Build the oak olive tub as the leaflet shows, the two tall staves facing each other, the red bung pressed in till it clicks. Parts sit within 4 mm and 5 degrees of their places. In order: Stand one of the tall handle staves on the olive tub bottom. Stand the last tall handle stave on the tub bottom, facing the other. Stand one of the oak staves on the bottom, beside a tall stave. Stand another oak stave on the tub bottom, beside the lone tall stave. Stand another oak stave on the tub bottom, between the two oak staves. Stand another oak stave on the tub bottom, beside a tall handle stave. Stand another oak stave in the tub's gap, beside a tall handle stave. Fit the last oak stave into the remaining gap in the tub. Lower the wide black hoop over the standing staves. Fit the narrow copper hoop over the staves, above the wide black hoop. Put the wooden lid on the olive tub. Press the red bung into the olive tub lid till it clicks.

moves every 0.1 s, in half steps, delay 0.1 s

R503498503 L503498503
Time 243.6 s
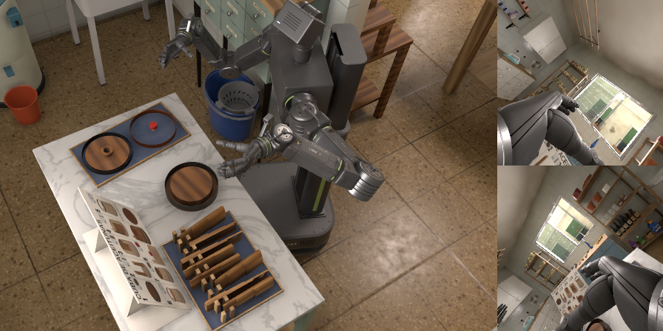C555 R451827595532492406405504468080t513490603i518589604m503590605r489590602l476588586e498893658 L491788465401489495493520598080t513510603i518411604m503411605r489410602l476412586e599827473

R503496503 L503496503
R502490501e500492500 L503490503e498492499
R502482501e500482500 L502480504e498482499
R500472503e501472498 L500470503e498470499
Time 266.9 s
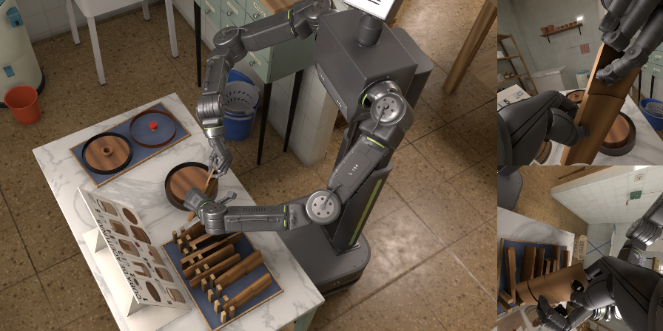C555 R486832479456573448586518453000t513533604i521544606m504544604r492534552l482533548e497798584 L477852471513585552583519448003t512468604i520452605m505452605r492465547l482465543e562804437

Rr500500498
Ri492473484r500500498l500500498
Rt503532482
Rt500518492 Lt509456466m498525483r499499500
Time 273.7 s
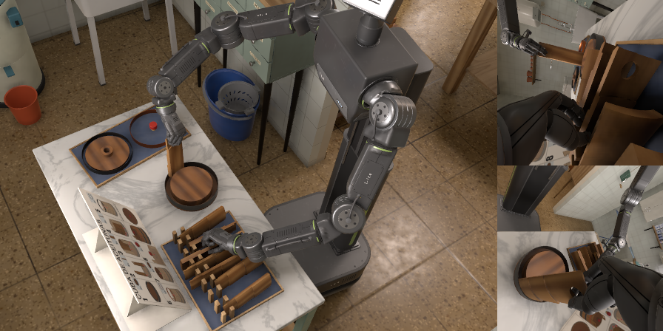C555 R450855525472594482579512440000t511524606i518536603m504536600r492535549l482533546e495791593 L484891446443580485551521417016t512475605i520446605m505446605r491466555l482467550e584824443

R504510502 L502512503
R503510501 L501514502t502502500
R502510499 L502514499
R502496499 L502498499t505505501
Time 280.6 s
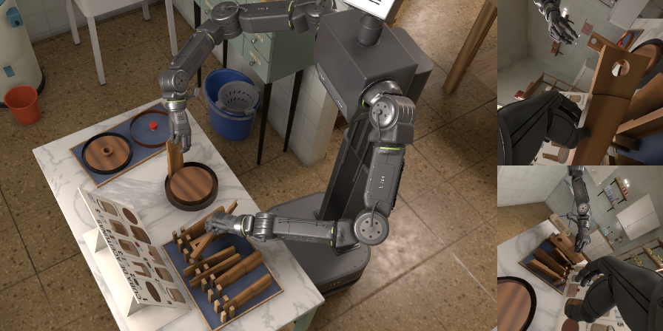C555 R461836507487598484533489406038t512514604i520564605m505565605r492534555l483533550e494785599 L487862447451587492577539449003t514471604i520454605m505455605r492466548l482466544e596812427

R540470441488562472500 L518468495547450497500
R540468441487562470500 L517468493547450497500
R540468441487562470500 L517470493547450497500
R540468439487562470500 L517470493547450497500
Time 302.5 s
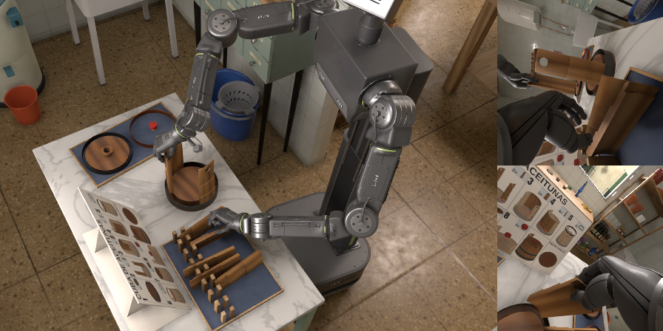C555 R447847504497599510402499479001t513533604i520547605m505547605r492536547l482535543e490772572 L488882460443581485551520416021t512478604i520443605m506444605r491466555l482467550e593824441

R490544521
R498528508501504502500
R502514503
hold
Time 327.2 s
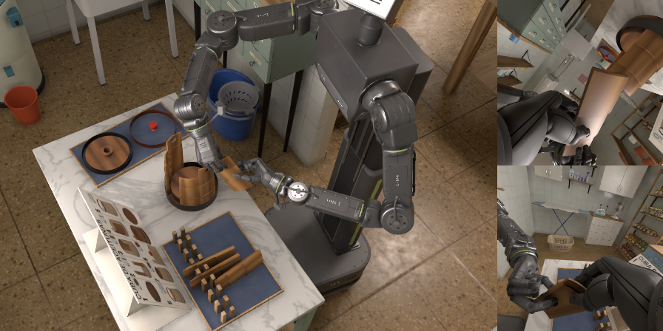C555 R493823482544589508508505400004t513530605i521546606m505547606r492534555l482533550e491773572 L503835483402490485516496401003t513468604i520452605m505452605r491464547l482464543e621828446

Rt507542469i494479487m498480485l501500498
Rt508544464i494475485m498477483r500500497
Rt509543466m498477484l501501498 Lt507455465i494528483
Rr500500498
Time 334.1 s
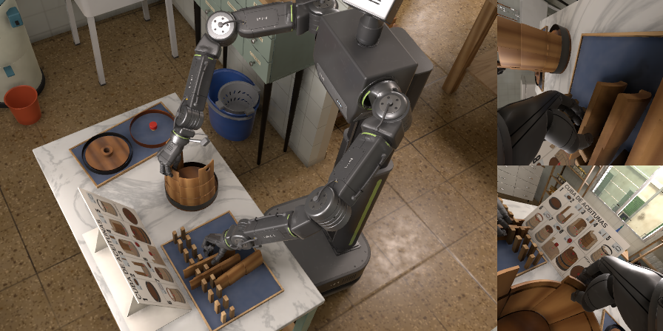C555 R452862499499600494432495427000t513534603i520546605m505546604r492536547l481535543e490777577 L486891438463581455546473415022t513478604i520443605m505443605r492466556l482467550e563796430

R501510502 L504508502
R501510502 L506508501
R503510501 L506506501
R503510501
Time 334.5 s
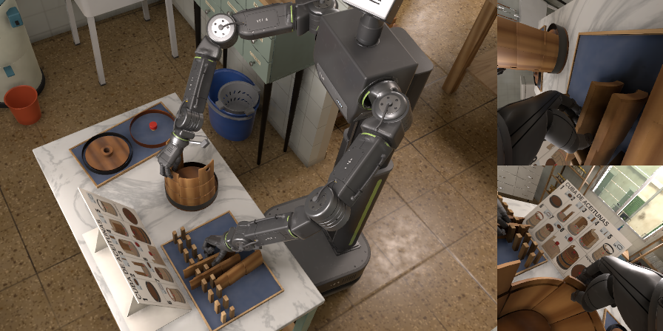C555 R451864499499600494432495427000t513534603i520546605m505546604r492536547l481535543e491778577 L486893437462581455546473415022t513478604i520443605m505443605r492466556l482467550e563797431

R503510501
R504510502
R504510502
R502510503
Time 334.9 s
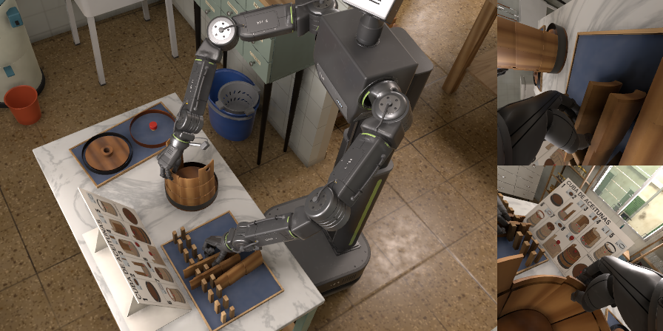C555 R451866499499600494432495427000t513534603i520546605m505546604r492536547l481535543e491780576 L486894437462581455546473415022t513478604i520443605m505443605r492466556l482467550e563797431

R502508503
hold
hold
hold
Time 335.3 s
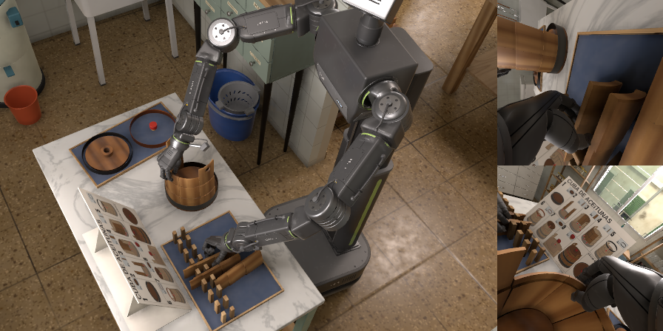C555 R451867499499600494432495427000t513534603i520546605m505546604r492536547l481535543e492781576 L486894437462581455546473415022t513478604i520443605m505443605r492466556l482467550e563797431

hold
hold
hold
L503494505
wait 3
Rt506535477i495478487m498481487 L505496504t500499500m500501500
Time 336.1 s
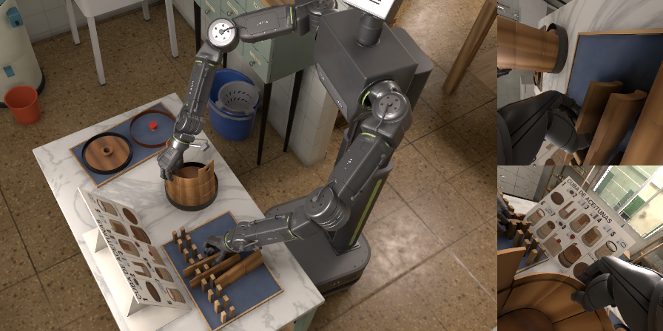C555 R451867499499600494432495427000t513534603i520546605m505546604r492536547l481535543e492781576 L486893437463581455546473415022t513478604i520443605m505443605r492466556l482467550e563797431

Rt502515494i498491496m499492496 Lt500496500i500503500m500504500
Rt500499500i500501500m500501500
Rt500499500 Lt499496500i500503500m500504500
Rt500499500i500502500m500502500 Lt499497500i500504500m500504500
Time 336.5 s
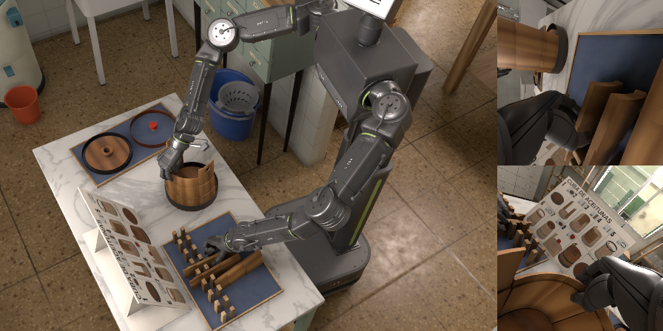C555 R451867499499600494432495427003t513531604i520547605m505547605r492536547l481535543e492781576 L486893437462581455546473415015t513475604i520446605m505447605r492466556l482467550e563797431

R503498501t500499500i500502500m500502500 Lt500497500m500504500
Rt500496500i500505500m500505500r500500501l500500501 L503496505t500497500i500504500m500504500
Rt500489500i500510500m500510500r500500503l500499503 Lt500496500i500504500m500504500
Rt500485500i500514500m500515500r500499503 Lt500501500i500504500m500503500
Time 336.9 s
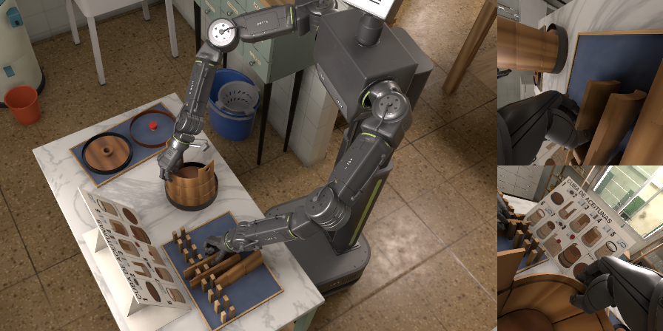C555 R451867499499600494432495427010t513528604i520551605m505551605r492536547l481535543e492781575 L486893437462581454546473415009t513472604i520450605m505451605r492466556l482467550e563797431

R504496502i500512500r500498505l500499503 L505494504t501491497i500503499m500504498
R504484502m500507500r500500503 L505482504t504471486i498512494m499513492r500500498l501500498
R505468504498498501500r500500503l501498503e493474505 L504472502t507457471i496520489m498520486e513492487
R512440507496490505500r500500504l501499503 L503474505t508456466i495523487m498523484r500500497e511496488
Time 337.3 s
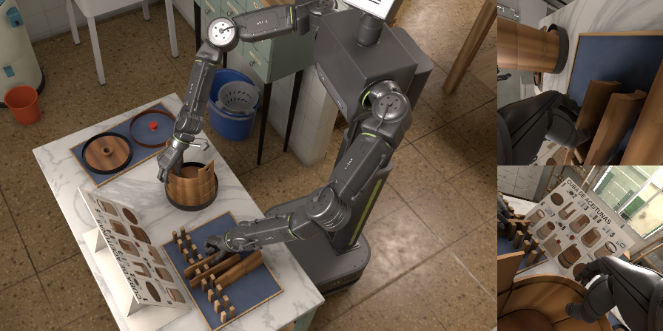C555 R451866499499600494432495427036t513515604i520564605m505565605r492534552l481534546e491780576 L487892437463581454546473415005t513470604i520451605m505453605r492466555l482467549e564796430

R523418509493480507500r500500502l500500501 L503484505i495524487l501500498e508500494
R536422514489464515500r500500502l500500502 Lr500500498
R547442519484450518500r500500501 Lt507458468r500500498l500500498
R553460522481440522500 L503496505i495525486r500500498l500500498
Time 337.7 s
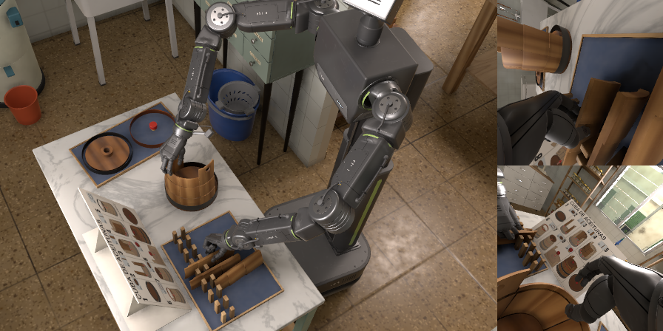C555 R455853500493599488444487418038t513514604i520565605m505565605r492534555l482533549e490773583 L487889437462581455546473415004t514468603i520451605m505452605r492467552l483467547e566796428

R556468522480438524500 L503490505
R556470522478438525500 L502454503t506458468r500500498l500500498
R557470519478438525500 L506412505501502502500
R557470519481436525500 L514384517504510509500
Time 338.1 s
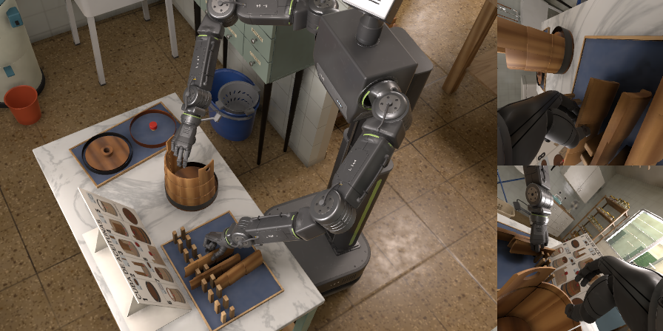C555 R465846503485594470486468406038t513514604i520565605m505565605r492534556l482533550e491772599 L486883438462581455545474415004t514468603i520451605m505453605r492467550l482467545e568792425

R558470521481436525500 L526384531508520519500r500499498l500499499
R555470520480438524500 L538408549514534527500
R552472520480440524500 L546438563516544535500e515428473
R551472521480438524500 L549458568517548539500e490422485
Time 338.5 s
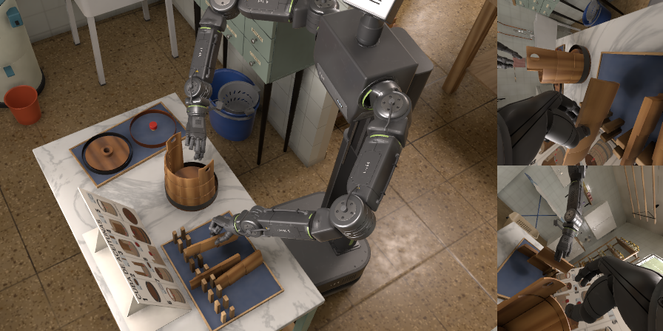C555 R473841505485588456522459411038t513514604i520565605m505565605r492534556l482533550e492770603 L490867444447578465535483408004t514468603i520451605m505453605r492466548l482466544e576785418

R549472522480438524500 L551466567518548541500e487438492
R551472521480438524500 L555468574521552541500e503472493
R552472520481438525500 L556468575521554541500r500499499l500499499e517502493
R552470520481436525500 L555468574521554541500e525524495
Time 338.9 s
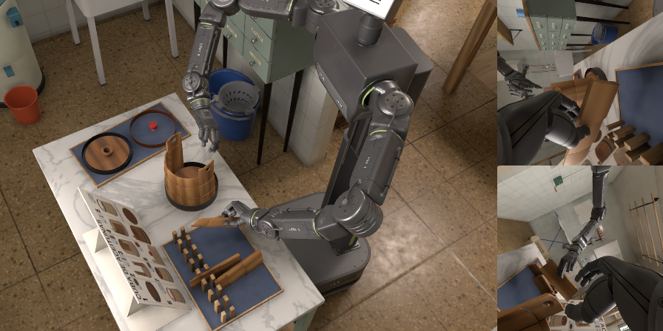C555 R482836508492580441558455432038t513514604i520565605m505565605r492534556l482533550e493769606 L498860457423563493509499400004t514468603i520451605m505453605r492466548l482466544e577775415

R551470518481436525500 L553468570519554543500e525534498
R551470518481436525500 L550470570519554543500e514534503
R548472518481436525500 L548470571519554543500t505458469r499499500e507538507
R548472518481436522500 L547470572519554543500
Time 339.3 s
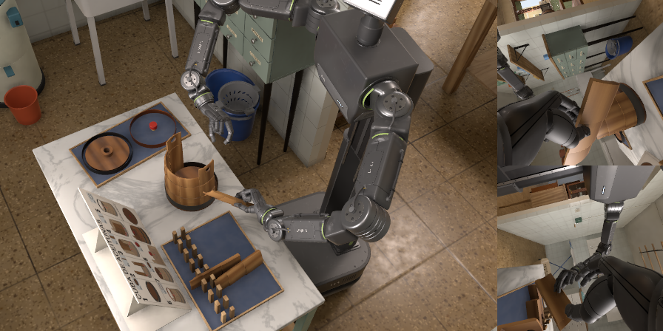C555 R492831511504572431585461465038t513514604i520565605m505565605r492534556l482533550e492766605 L506854470412540526475508403004t514468603i520451605m505453605r492465547l482465543e582780414

R548470518481438522500 L545470573519554543500
R551470518480438524500 L544470572519554543500
R550470517481438525500 L543470570519552543500
R549472515483440524500 L540470569518550541500
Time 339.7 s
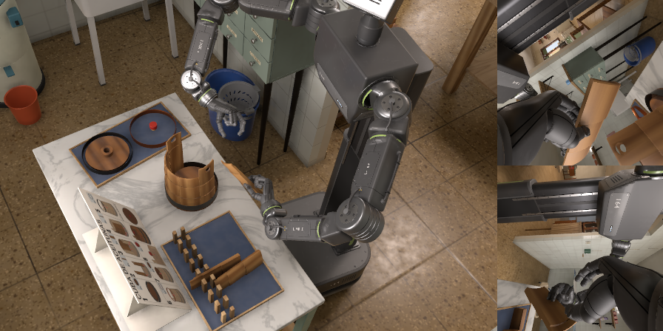C555 R500825514521565427596473503038t513514604i520565605m505565605r492534556l482533550e492763602 L514848484419513557443508418004t513468603i520451605m505452605r491464547l482465543e580785416

R543474514483444521500 L537472565517546539500
R534478511487456516500 L529478550513536530500
R524484508491468511500 L519484535509524520500
R515490504 L511490519505514511500
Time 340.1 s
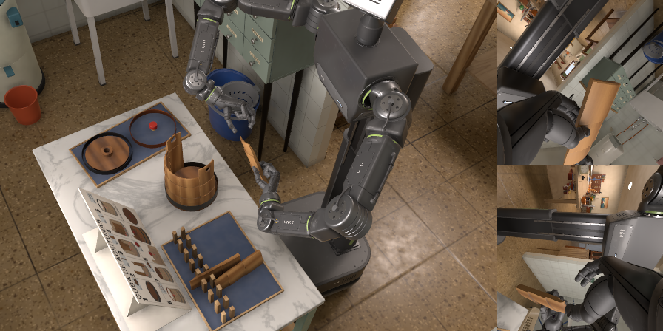C555 R508821516536562430593487535038t513514604i520565605m505565605r492534556l482533550e491760599 L520843495436491576423501436004t513468603i520451605m505452605r491464547l482465543e574789420

R509496503498492504500
R504498502
hold
hold
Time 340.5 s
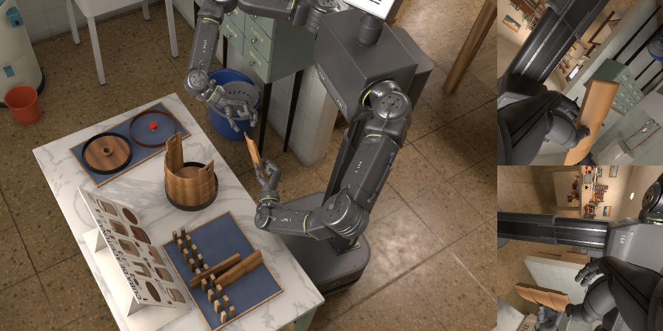C555 R509820516538562431591489541038t513514604i520565605m505565605r492534556l482533550e491759598 L521842496440488579420499439004t513468603i520451605m505452605r491464547l482465543e572790421

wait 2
R503500501 L500500500
hold
L500500500
hold
Lt505459470i495525485
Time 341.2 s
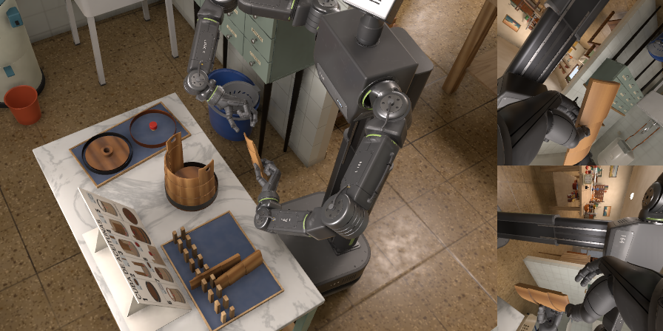C555 R509820516538562431591489540038t513514604i520565605m505565605r492534556l482533550e491759598 L521842496440488579421499439004t513468603i520451605m505452605r491464547l482465543e572790422

hold
R503500501t500502501i500497500m500498501
R502500492503496498500t500504501i500495500m500496501
R502504482508492497500t500504500i500495500m500495500
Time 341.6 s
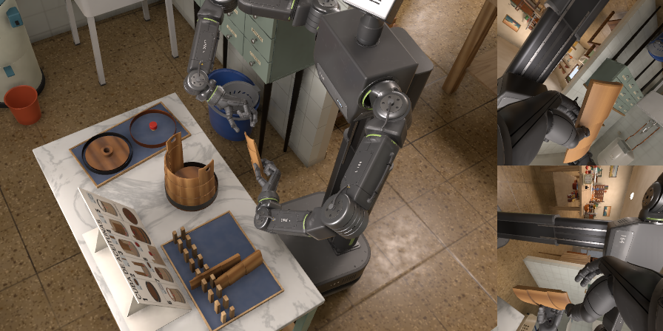C555 R509820516538562431591489541036t513515604i520563605m505564605r492534556l482533550e491759598 L521842496440488579421499439004t513469603i520452604m505452605r491464547l482465543e572790422

R504510466514488495500t500505500i500494500m500494500
R508516456515486494500t500505500i500494500m500494500 Li495524487m498524484
R516522455514488495500i500494500m500495500
R520524462t500505500i500494500m500494500e499514442
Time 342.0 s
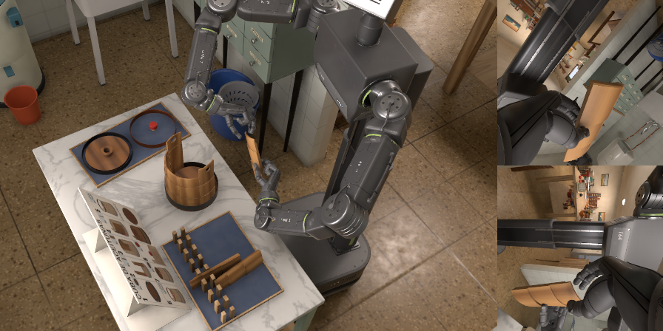C555 R510823510545566440587483546023t513521605i520556606m505557606r492534556l482533550e489761588 L521842496440488579421499439004t512468603i520452605m505452605r491464547l482465543e572790422

R519522475t500505500i500494500m500494500e500510461
R517516486t500505500i500494500m500494500
R511510495t500505500i500494500m500494500 L502498503
Rt500505500i500494500m500498500 Li496525485m498524483
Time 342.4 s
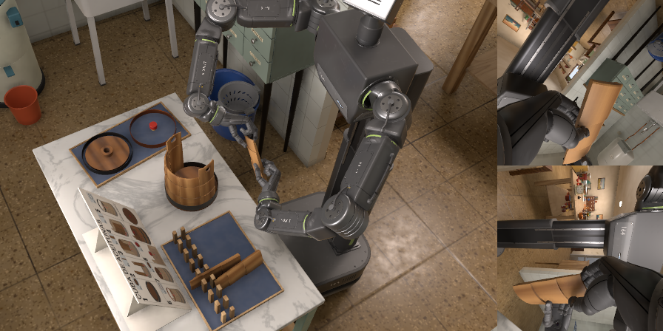C555 R513826506547567442586481547011t513526605i520549606m505551606r492534556l482533550e489763580 L521842496440488579421499439004t512468603i519451605m505452605r491464547l482465543e572790421

Rt500506499i500493499m500500499
Rt500506499i499497499
Rt500508498i498494498m500494498
R501498502t503527487i495484493m499485493r500500498l500500498
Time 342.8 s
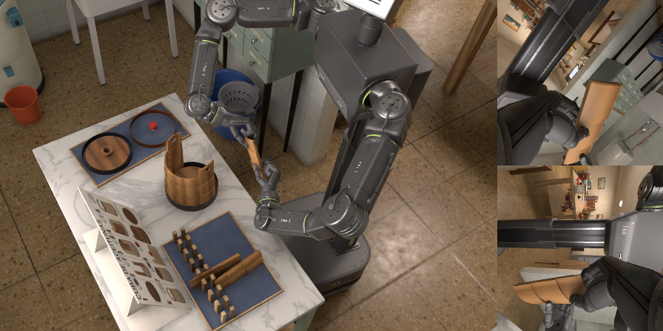C555 R513827505546567442586481547005t513530605i521547606m505550605r492534556l482533550e489763579 L521842496440488579421499439004t512468603i519452605m505452605r491464547l482465543e572790422

Rt507541472i493475486m498477487l501500498
Rt509545464i492473483m498476484r500500497
Rt509545464i491473483m498476484l501501498
Rr500500498
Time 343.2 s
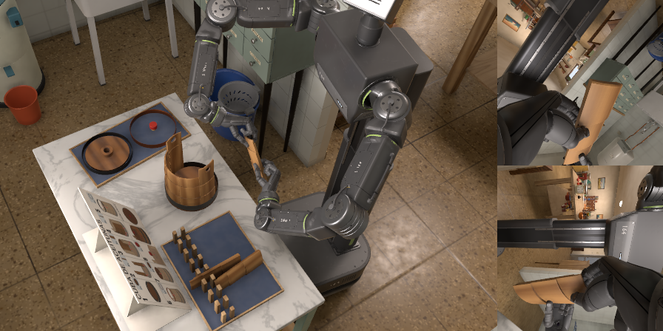C555 R513827505546567442586481547001t512532604i521545606m505547605r492534553l483533548e489763579 L521842496440488579421499439004t512469603i519452605m505452605r491464547l482465543e572790422

Ri492472483r500500498l500500498
Rr500500498l500500498
hold
Rm498475483r499500498l500500498 Lt505465478i497520489m498520487
Lt501485494i499508497m499508496
Ri492472482r500500498l500501498 L503500501t500501500i500499500m500499500
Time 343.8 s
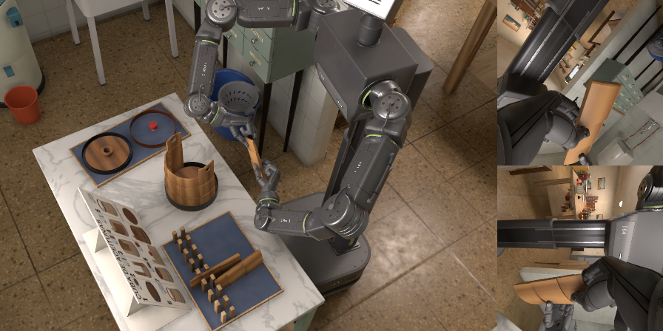C555 R513827505547567442586481547001t512532604i520545606m505547605r492534550l482533545e489763579 L521842496440488579421499439004t512469603i519451605m505452605r491464547l482465543e572790422

L504500499i500499500
Lt500501500i500498500m500498500
Rr500501499l500501499 Lt500501499i500498500m500498500
Lt500504499i500495500m500495500r500500501l500500501
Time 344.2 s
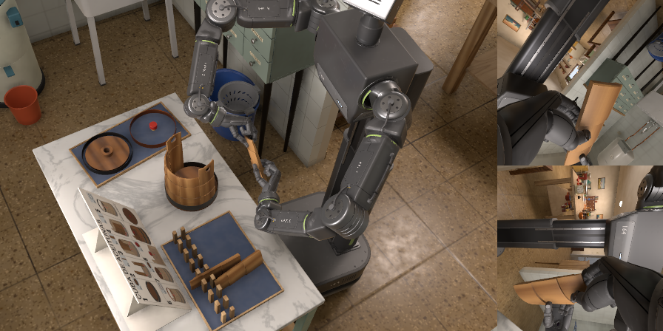C555 R513827505546567442586481547001t513532604i520545606m505547605r492534548l482535543e489763579 L521842496440488579421499439010t512473604i519449605m505450605r491464547l482465543e572790421

Lt500506500i500495500m500494500r500500503l500501503
L503498501t500506501r500501503l500501502
Rr499501499 L509500492t500503501r500502505l501502504
L518502480t500500501r500501504l500501502
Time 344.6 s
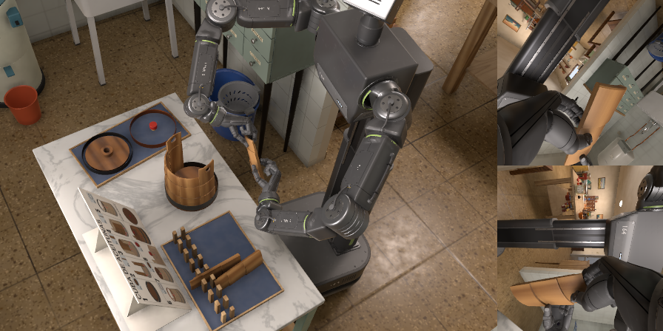C555 R513827505546567442586481547001t512532604i520545606m505547605r492535547l482535543e489763579 L522842495440488579421499439021t512479604i519444605m505444605r491465551l481466545e573790421

R501500504500506500500 L533508453499496498500i501500500r500500503
R498502508502514499500 L545516428498492494500r500500502l500500501
R494506516506528498500 L529524418493478483500r500500502
R490510521511542498500 L497530425487462470500l501500501
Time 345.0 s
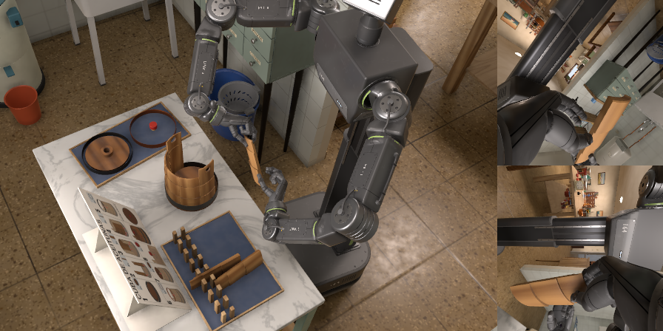C555 R512827506543567440588481543001t512532604i520545606m505547605r491536547l482535542e489763581 L527845486437490577423500437021t512478605i520444605m505444605r491466554l481467547e578789418

R485514527515556497500 L472534434482452464500l501500501
R481518532515564497500 L459536441482450459500l501500501
R479518534515566497500 L456536443482448459500l500500501
R479518534515568497500 L456534443482448459500l500500501
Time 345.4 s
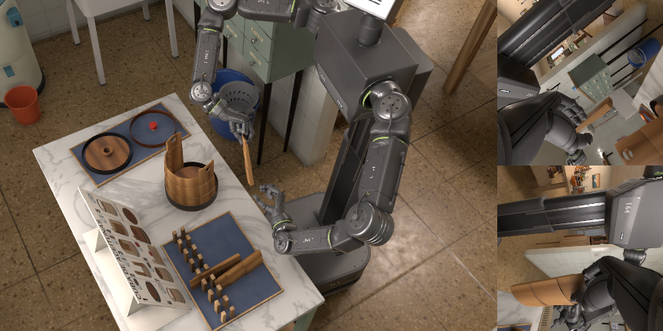C555 R508831511520573435597477503001t512532604i520545606m505547605r491536547l482535542e490762597 L520853472417516553448509415020t512478605i520444605m505444605r491466555l482467549e587787414

R480516531516568499500 L456534443482446459500l500500501
R481516530516568499500e519486560 L455534441482446459500
R482518527517566496500 L453536442482446459500
R479518526517566496500 L453536442481448457500
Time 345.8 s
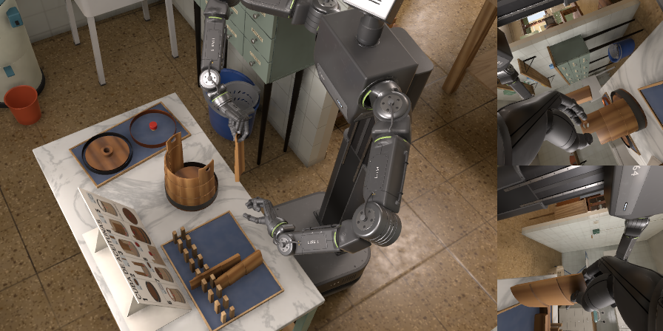C555 R504834515497579438591477466001t512532604i520545606m505547605r491536547l482535542e493761606 L513859461412539525476508403020t512478605i520444605m505444605r491466555l482467549e590785413

R473518528515566497500 L452536443481448457500
R465520531516568499500 L452536443482448459500
R453524534516568499500 L450536445480446460500
R441530538516568499500 L449536443480446460500
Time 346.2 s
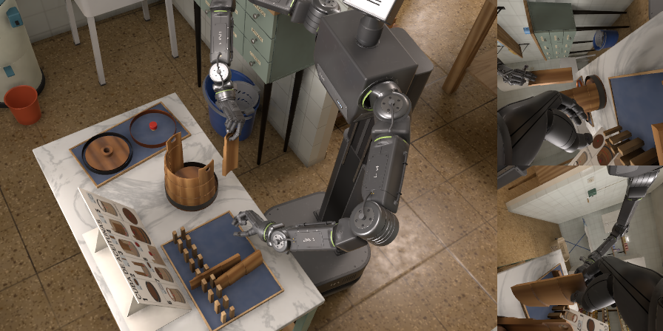C555 R497838520475585453569481430001t512532604i520545606m505547605r491536547l482535542e496759614 L504867450422562493509500400020t512478605i520444605m505444605r491466555l482467549e588784413

R423536540516568499500 L447536444481448457500
R407540544518568498500 L447536444482448459500
R395544548518566498500 L448538446480450460500e414498537
R390546548515564497500 L452540451482454464500e414502544
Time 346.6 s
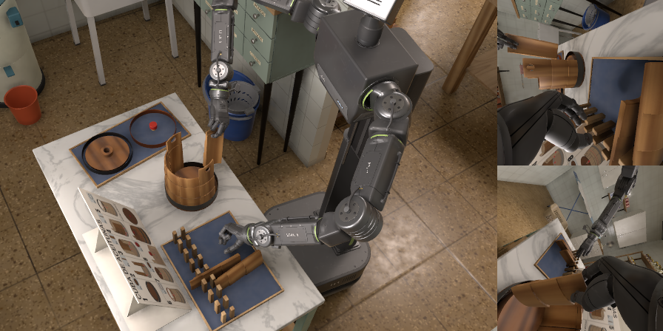C555 R480846530461590479529490405001t512532604i520545606m505547605r491536547l482535542e497760617 L495875437450577461540480411020t512478605i520444605m505444605r491466555l482467550e575784418

R414550537512550499500 L466538465488466475500e427506542
R444552524507534500500 L480534482493480486500e450512534
R473542511 L493522493e471512522
R493528505
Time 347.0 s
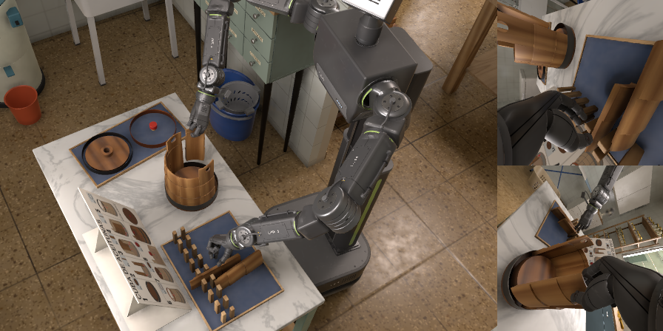C555 R468854535459591493505495400001t512532604i520545606m505547605r491536547l482535542e496764615 L490882432467580450550470419020t512478605i520444605m505444605r491466555l482467550e567785423

R501514502
R503506501501500502500
R502500499
hold
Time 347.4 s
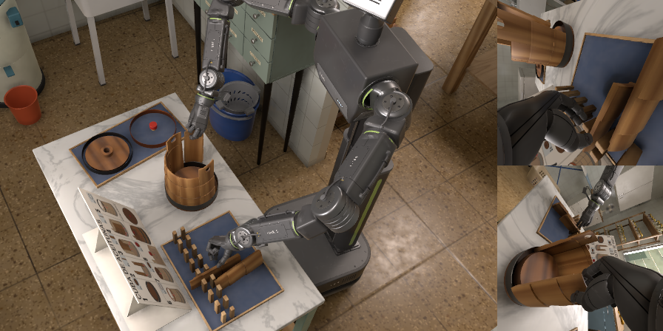C555 R467857536458591494504496400001t512532604i520545606m505547605r491536547l482535542e496767615 L490882431467580450551470419020t512478605i520444605m505444605r491466555l482467550e565786424

hold
hold
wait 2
R503496501 L506498501
Rt510544465m498475482
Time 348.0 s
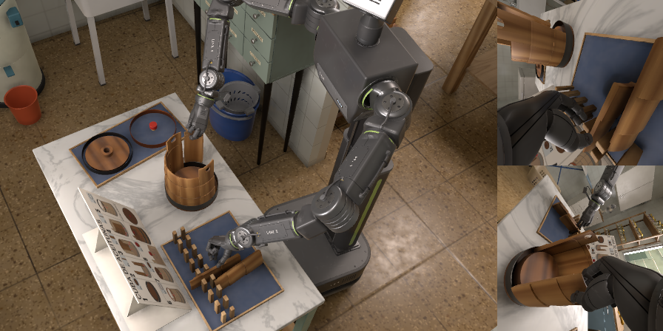C555 R467857535458590494504496400001t512532604i520545606m505547605r491536547l482535542e496767615 L490882431467580450551470419020t512478605i520444605m505444605r491466555l482467550e565786424

hold
hold
hold
R499500498499502498500 L504502502
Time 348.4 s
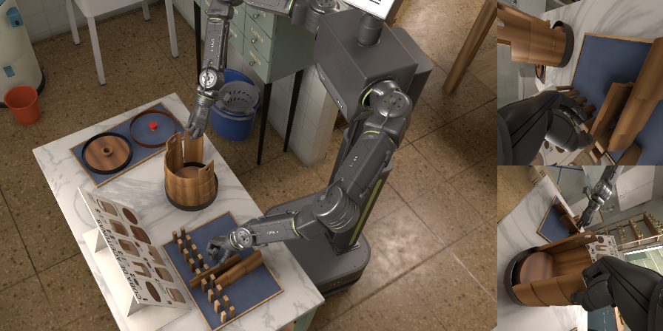C555 R467857535458590494504496400001t513532604i520545606m505546605r491536547l482535542e496767615 L490882431467580450551470419020t512478605i520444605m505444605r491466555l482467550e566786423

R498502497498504497500 L504506502499500498500
R495502496498504497500 L504510502
R495504496498504497500 L504510502
R493504497498504497500 L504512502
